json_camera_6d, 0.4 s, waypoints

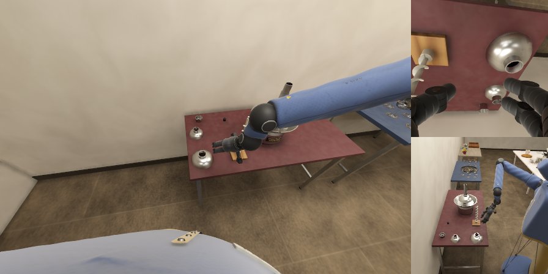R 103 54 735, -21 16 96, -97 11 -23, 67, tips 0 -46 177, 15 44 178, -15 44 178. Base. Camera 768, 0 -67 -74
{"arm": {"position": [0.103, 0.054, 0.735], "rotation": [0.140, 0.981, -0.137, -0.968, 0.107, -0.225], "gripper": 0.067, "thumb": [0.000, -0.046, 0.177], "index": [0.015, 0.044, 0.178], "middle": [-0.015, 0.044, 0.178]}, "base": [0.000, 0.000, 0.000]}

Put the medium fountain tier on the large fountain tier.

{"arm": {"position": [-0.013, 0.093, 0.803], "rotation": [0.259, 0.957, -0.131, -0.922, 0.205, -0.328], "gripper": 0.068, "thumb": [0.000, -0.046, 0.177], "index": [0.015, 0.044, 0.178], "middle": [-0.015, 0.044, 0.178]}, "base": [0.000, 0.000, 0.000]}
